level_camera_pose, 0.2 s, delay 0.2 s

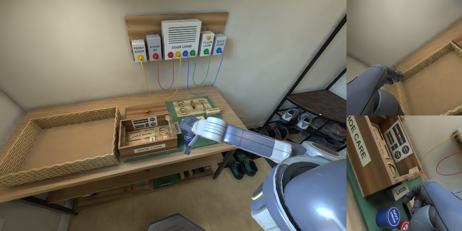R 74 525 379, 16 96 24, -68 -7 73, 36, tips 15 12 124, 15 82 125, 6 44 74, -10 40 66, -22 39 59. L -497 233 225, 0 100 0, 29 0 -96, 96, tips 15 12 123, 21 -106 124, 4 -106 125, -13 -107 122, -28 -104 102. Base. Head -17 46. Camera 607, 0 72 69, 100 0 0
R519631345516596524432493573036t500500500i500500500m500500500r500500500l500500500 L376558306500600500529500404096t500500500i500500500m500500500r500500500l500500500 B500500500 E500500

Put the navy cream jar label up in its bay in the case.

R519638345516596524432493573028t500508500i500492500
